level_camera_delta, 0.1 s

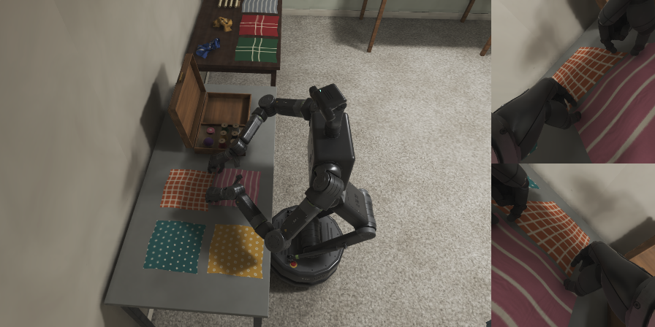R -196 1516 1146, -20 98 -3, -97 -20 -14, 17, tips 15 24 124, 15 69 125, 7 44 74, -10 40 66, -21 39 60. L -195 1518 968, -19 98 8, 91 21 -37, 4, tips 15 -33 124, 15 -61 125, 6 -43 74, -10 -40 66, -21 -39 60. Base. Camera 2336, -1 78 62, 100 2 0

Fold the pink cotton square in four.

R500499501500500500517t500485499i500512500m500500500r500500500l500500500 L499498500500500500517t499515500i499488500m500500500r500500499l499500500 B500500500
